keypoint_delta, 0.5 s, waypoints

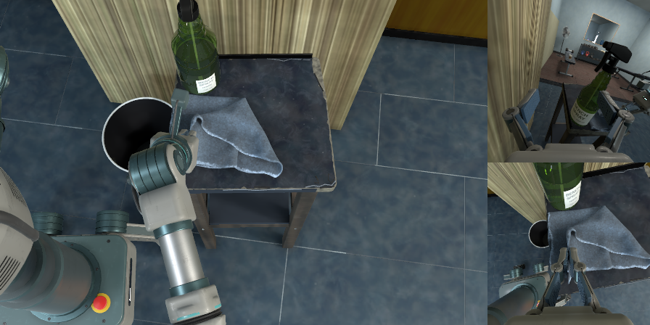R -113 891 357, 9 82 56, 99 0 -16, 2. L -190 759 636, 98 7 -18, -15 -27 -95, 96. Camera 1717, -1 95 33, 100 1 0

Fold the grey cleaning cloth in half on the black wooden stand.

R510491501505500499496499500 L500500500500500500500500500
